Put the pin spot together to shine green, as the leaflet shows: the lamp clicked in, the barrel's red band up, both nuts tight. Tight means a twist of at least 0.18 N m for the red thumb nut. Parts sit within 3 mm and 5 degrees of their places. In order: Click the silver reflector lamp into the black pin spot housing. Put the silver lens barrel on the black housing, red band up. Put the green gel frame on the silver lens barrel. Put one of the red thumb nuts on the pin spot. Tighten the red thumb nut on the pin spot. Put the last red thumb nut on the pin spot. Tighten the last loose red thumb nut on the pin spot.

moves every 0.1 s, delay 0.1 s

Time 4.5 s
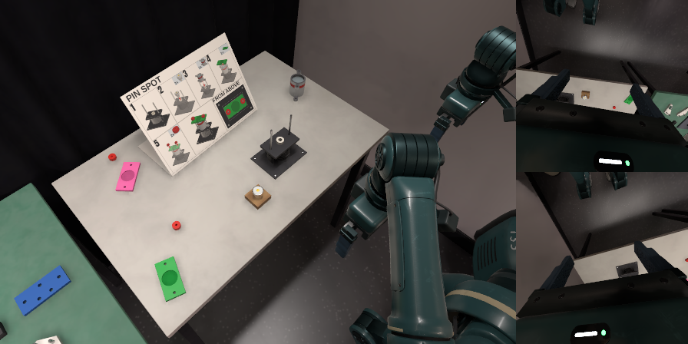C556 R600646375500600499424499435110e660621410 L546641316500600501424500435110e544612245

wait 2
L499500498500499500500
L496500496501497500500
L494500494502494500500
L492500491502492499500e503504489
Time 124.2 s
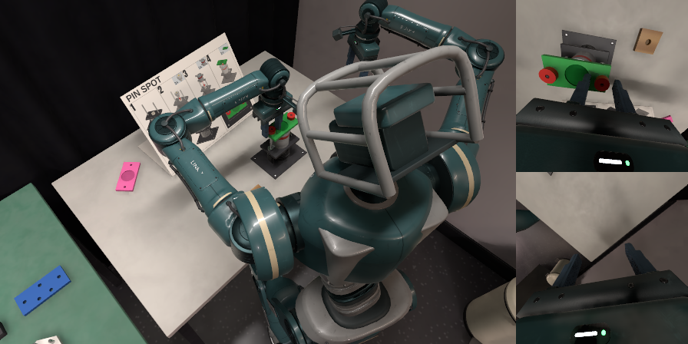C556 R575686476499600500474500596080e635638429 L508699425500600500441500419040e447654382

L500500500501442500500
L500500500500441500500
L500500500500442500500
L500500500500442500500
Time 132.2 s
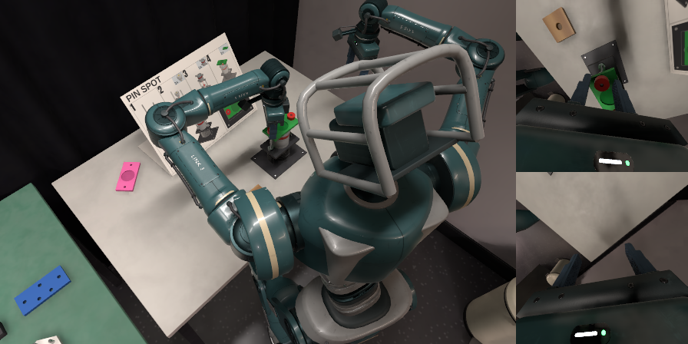C556 R575687476499600500474500596080e635638429 L508699425500600500484500599039e448644381

L500500500500500500460
hold
hold
hold
L500500500500504500500
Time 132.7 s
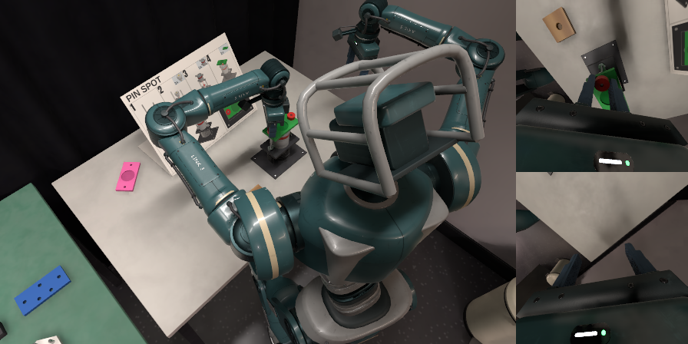C556 R575687476499600500474500596080e635638429 L508699425500600500484500599025e448644381

L500500500500524500500
L500500500500545500500
L500500500499555500500
L500500500499557500500
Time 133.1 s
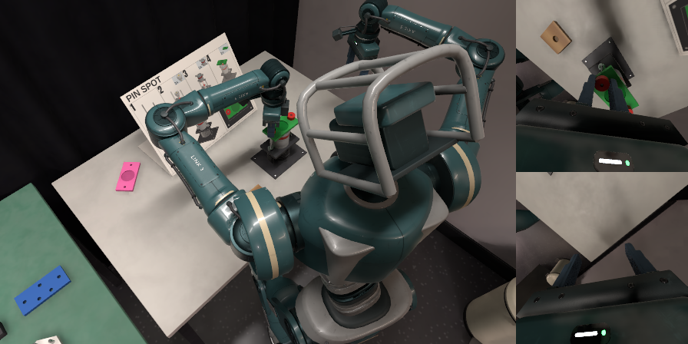C556 R575687476499600500474500596080e635638429 L508699425500600500529500596024e447646381

L500500500499556500500
L500500500499557500500
L500500500500557500500
L500500500500557500500
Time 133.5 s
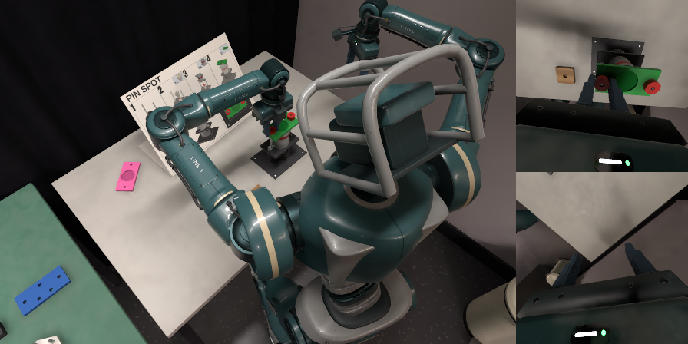C556 R575687476499600500474500596080e635638429 L508699425500600500590500543024e447649382

L501500500499557500500
L501500500499557500500e501501501
L501500500500557500500
L501500500500558499500
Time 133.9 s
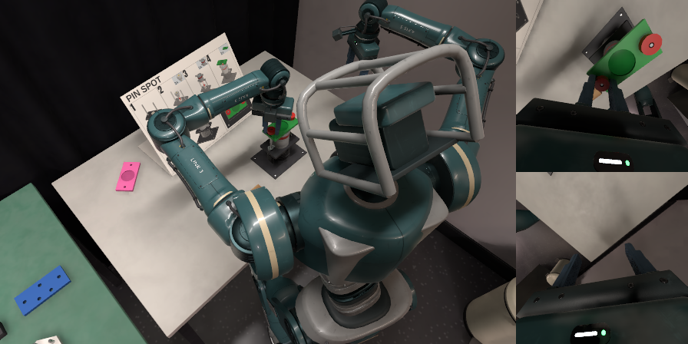C556 R575687476499600500474500596080e635638429 L508699425500600500592500461024e447650382

L501500500500557499500
L501500500499557499500
L501500500499557500500
L501500500499557500500
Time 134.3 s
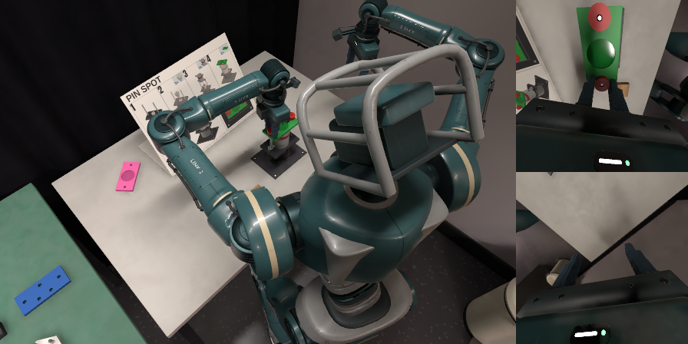C556 R575687476499600500474500596080e635638429 L508699425500600500532500405024e447653382

L501500500499557500500
L501500500499557499500
L501500500499558499500
L501500500499557500500
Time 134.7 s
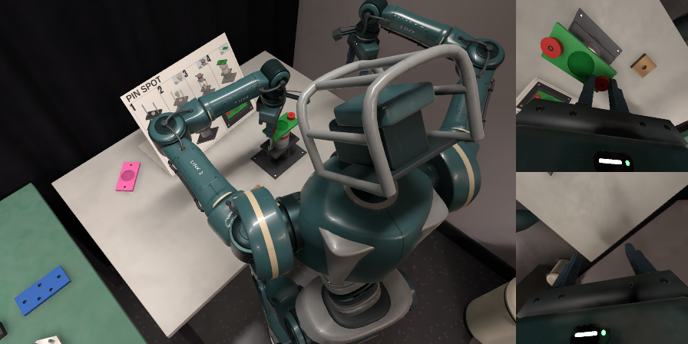C556 R575686476499600500474500596080e635638429 L508699425500600500450500414024e447655382

L501500500500556500500
L501500500500557500500
L500500500500557500500
L500500500499557500500
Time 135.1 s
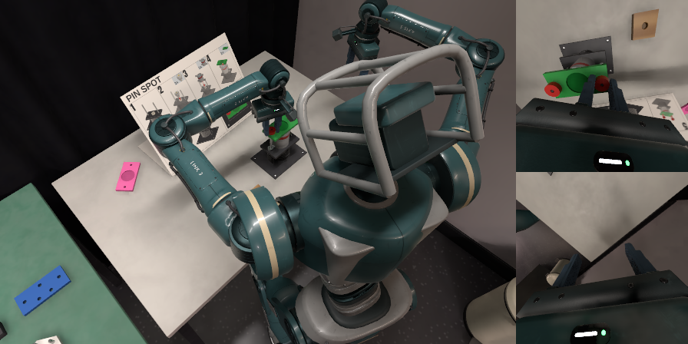C556 R575687476499600500474500596080e635638429 L508699425500600500402500480024e447656383

L500500500499557500500
L501500500500553500500
L501500500500534500500
hold
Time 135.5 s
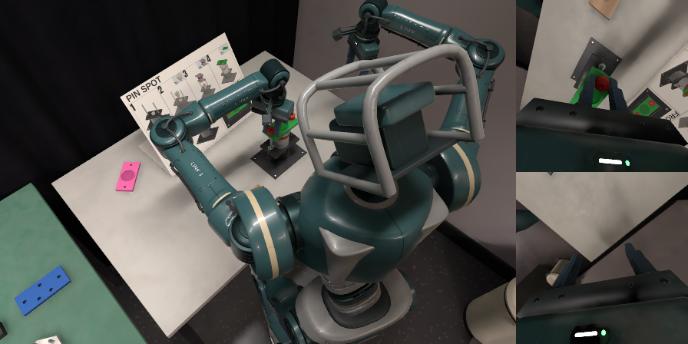C556 R575687476499600500474500596080e635638429 L508699425500600500417500555024e447657383

hold
hold
L501500500500485500516e499496499
L501500500500469500500
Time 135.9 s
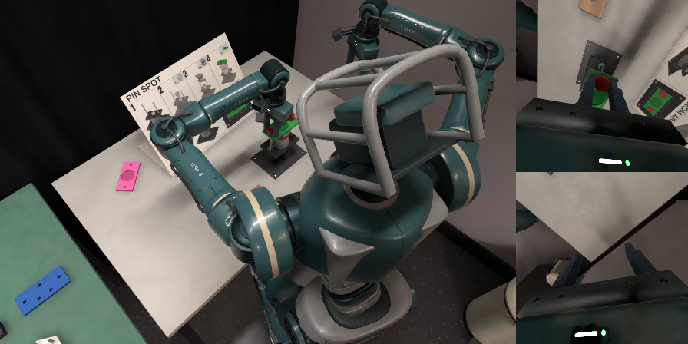C556 R575687476499600500474500596080e635638429 L508699425500600500419500559024e447657383

L501500500500455500500
L500500500500446500500
L499500500501442500500
L500500500501441500500
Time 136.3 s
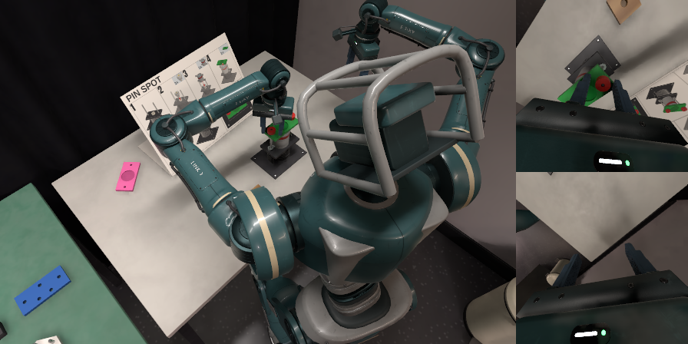C556 R575687476499600500474500596080e635638429 L508700425500600500400500491040e447656383

L500500500500441500500
L500500500500441500500e501493500
L500500501500442500500
L500500500500441500500
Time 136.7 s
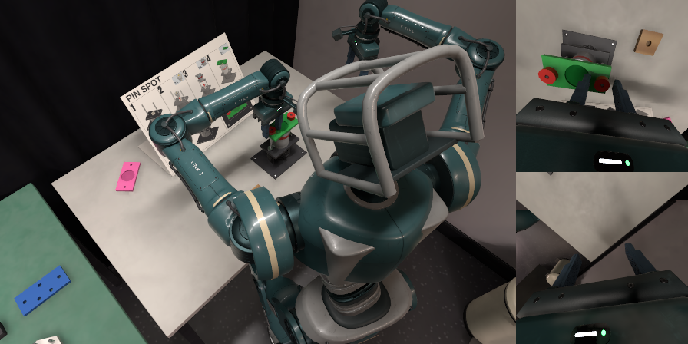C556 R575687476499600500474500596080e635638429 L508699425500600500443500418040e447654382

L500500500500442500500
L500500500501442500500
L500500500501441500500
L500500500500441500500
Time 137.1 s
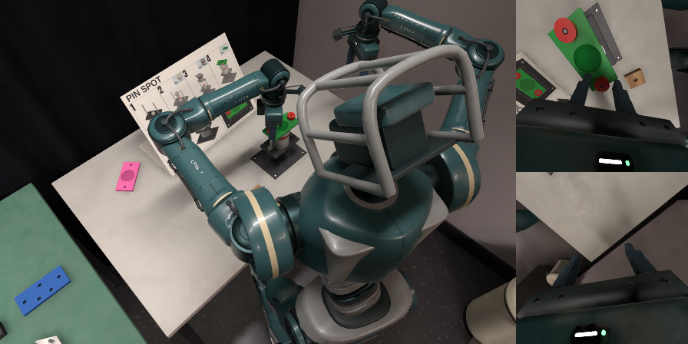C556 R575687476499600500474500596080e635638429 L508699425500600500525500403040e447653382

L500500500500441500500
L500500500500441500500
L499500500500442500500e499492498
L499500500500441500500
